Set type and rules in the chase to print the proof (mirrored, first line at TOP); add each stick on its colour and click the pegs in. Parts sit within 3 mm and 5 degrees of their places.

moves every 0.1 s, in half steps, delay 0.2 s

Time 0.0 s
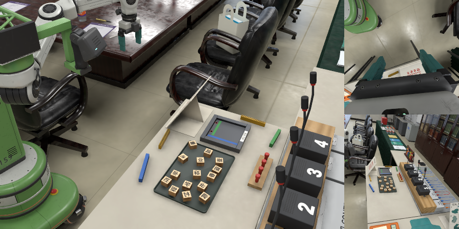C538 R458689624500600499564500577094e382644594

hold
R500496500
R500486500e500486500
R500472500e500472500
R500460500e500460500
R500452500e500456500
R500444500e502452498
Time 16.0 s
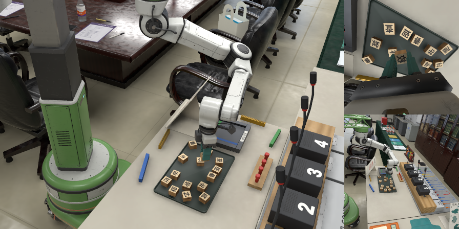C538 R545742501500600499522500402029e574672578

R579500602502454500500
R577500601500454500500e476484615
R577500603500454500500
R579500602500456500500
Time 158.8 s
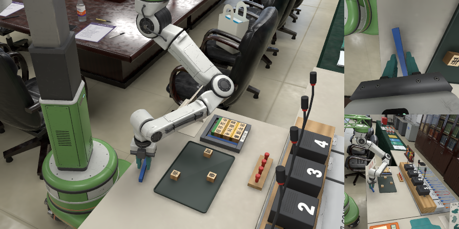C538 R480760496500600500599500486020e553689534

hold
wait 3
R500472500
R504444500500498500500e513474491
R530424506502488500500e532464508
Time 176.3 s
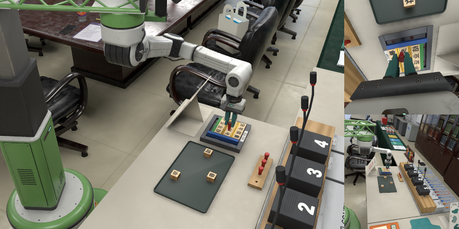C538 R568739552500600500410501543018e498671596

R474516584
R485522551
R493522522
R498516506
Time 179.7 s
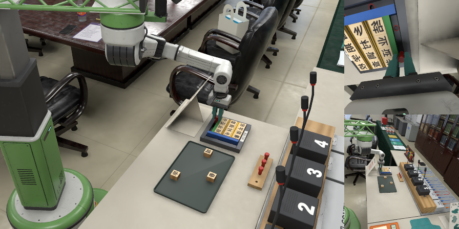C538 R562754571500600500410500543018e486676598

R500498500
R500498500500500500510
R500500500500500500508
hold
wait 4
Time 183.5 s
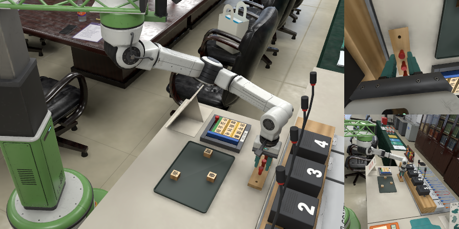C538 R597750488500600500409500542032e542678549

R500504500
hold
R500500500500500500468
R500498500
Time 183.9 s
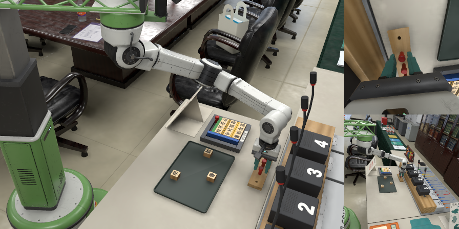C538 R597753488500600500409500542032e542679548

hold
hold
hold
hold
hold
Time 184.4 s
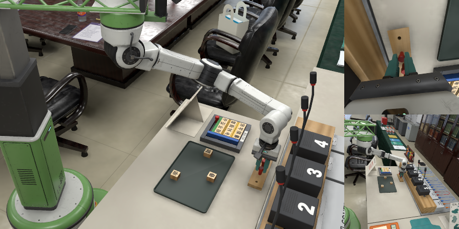C538 R597752488500600500409500542018e542679548

hold
R500476500
R496452506e505476518
R480438533e493470548
R460440563e471478576
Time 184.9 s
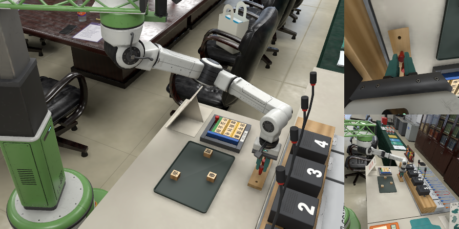C538 R597747489500600500409500542018e543676550

R446458587e449490595
R437482600e433500598
R433498608500500502500e421504597
R432500610e414502592
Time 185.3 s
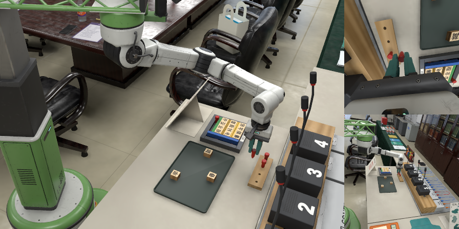C538 R586739505501600500409501542018e533674568

R432502610e410498584
R432500610e405494578
R431500608e399492571
R433500608500500502500e396492563
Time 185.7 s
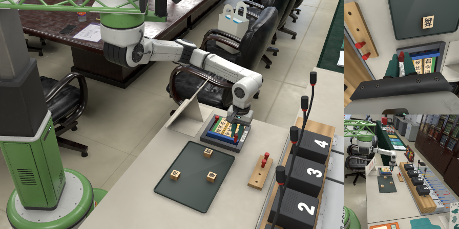C538 R572739528501600500409501542018e513673586

R435504606e396488555
R439508598e403488544
R455518569
R473524538
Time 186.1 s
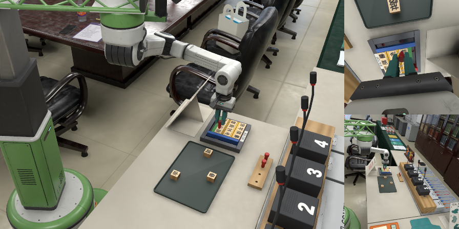C538 R558740550500600500409500542018e491671598

R489524515
R498514506
R500508502
hold
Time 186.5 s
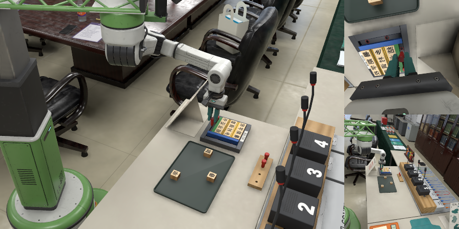C538 R554744555500600500409500542018e485673599

hold
hold
R500512498
R500524498
R500528500
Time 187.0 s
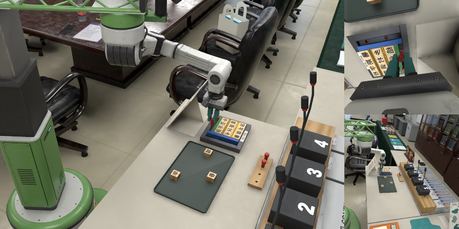C538 R554745556500600500409500542018e485673599

R502524500
R500518500
R500514500
R500514500
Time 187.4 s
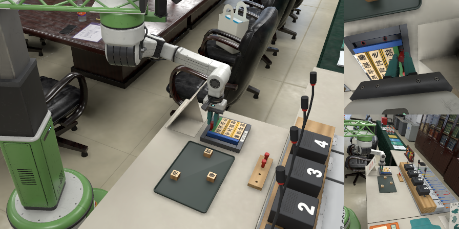C538 R555750555500600500409500542018e485676598

R498514500
R498516500
R498520500
R498522500e502504496
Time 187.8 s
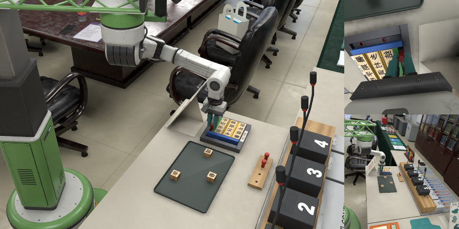C538 R555752556500600500409500542018e485677597

R498520500
hold
hold
hold
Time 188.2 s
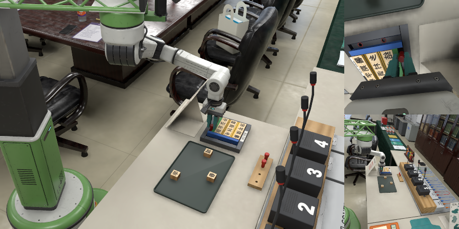C538 R554754555500600500409500542018e485677597

R500506500
R498498500
R498496500
hold
hold
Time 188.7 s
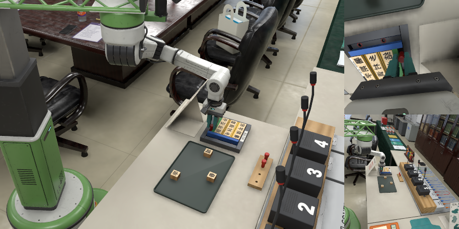C538 R554754555500600500409500542018e485677597

R500498500
R500498500500500500510
R500500500500500500508
hold
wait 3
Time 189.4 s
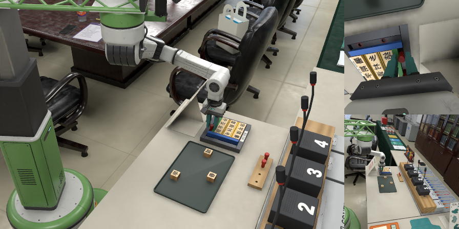C538 R554754555500600500409500542028e485677597

hold
hold
R500472500
R504446494
R528436466e546474499
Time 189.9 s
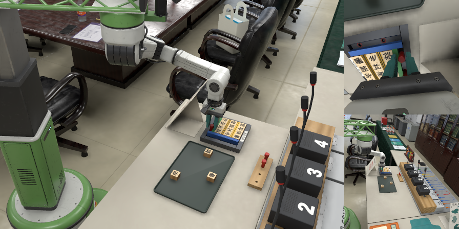C538 R554753555500600500409500542026e485677597

R555444432500500502506e587480482
R574464407e613494460
R583486399e616504442
R585498396e613508429
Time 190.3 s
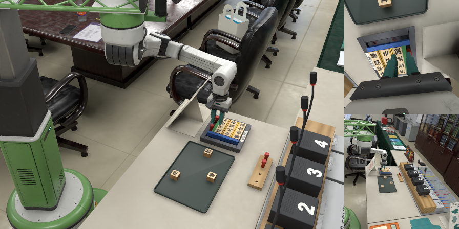C538 R562741546500600500409500542026e500673594

R587500394500500498500e608506421
R587500394e602502415
R587500396e596496408
R585500398e589494402
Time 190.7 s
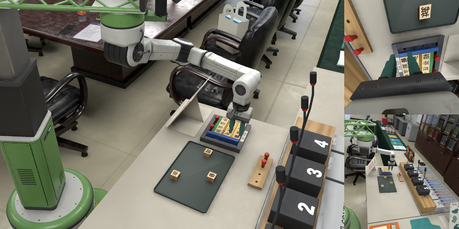C538 R581740524499600500409499542032e524674578

R583500401e577492401
R563504424e556494418
R543510453
R521512479
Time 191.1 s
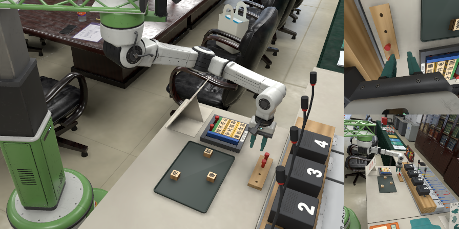C538 R598741503499600500409499542032e541672558

R509512493
R502508500
hold
hold
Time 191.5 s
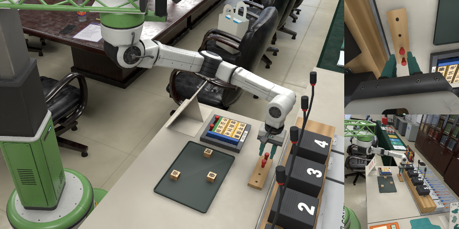C538 R602743498499600500409499542032e542673554

hold
R498514500
R496530500
R496538500
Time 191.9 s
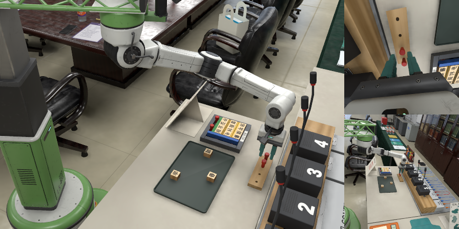C538 R602744498500600500409500542032e542674554

R498536500
R500526500
R500514500
R500504500
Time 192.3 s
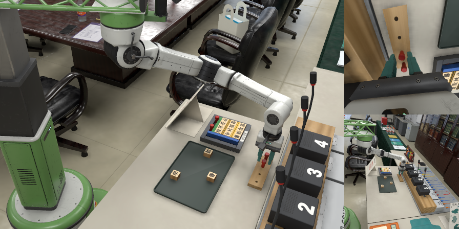C538 R602752498500600500409500542032e541677552

hold
R500500500500500500468
hold
hold
hold
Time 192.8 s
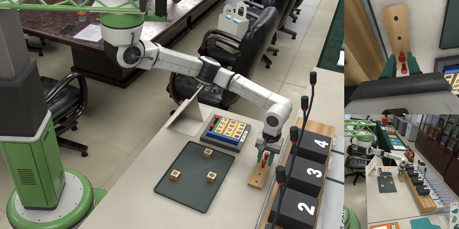C538 R602753498499600500409500542024e541678552

hold
hold
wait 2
R500470500
R494444506e505472522
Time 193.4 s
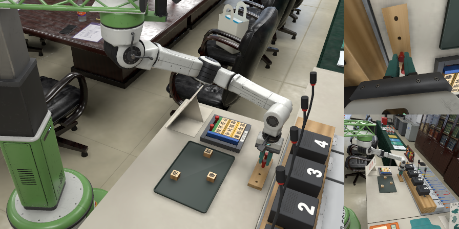C538 R602753498499600500409500542018e541678552

R466434534e484470559
R436444564e456482589
R414464586e431496604
R403486594e415504602
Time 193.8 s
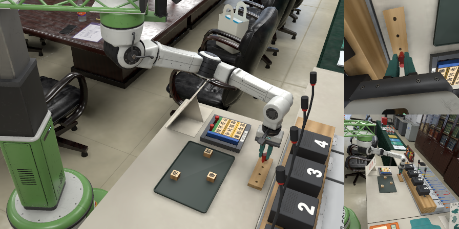C538 R595741505501600500409500542018e537673563

R397498597e403508598
R397502599e394506591
R401504598e388502583
R408508592e389498569
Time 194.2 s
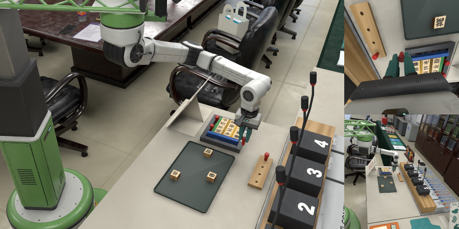C538 R577739522501600500409501542018e516674584

R429518569
R457528541
R481526517
R494518506
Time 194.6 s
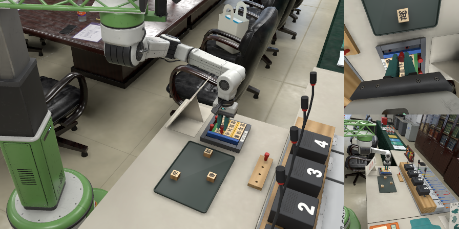C538 R560741539500600500409500542018e498675594

hold
R500504500
hold
hold
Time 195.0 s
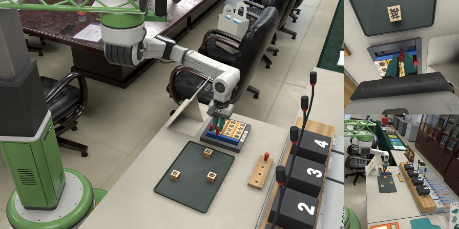C538 R559745540500600500409500542018e497676594

hold
R500510500
R500522500
R500528500
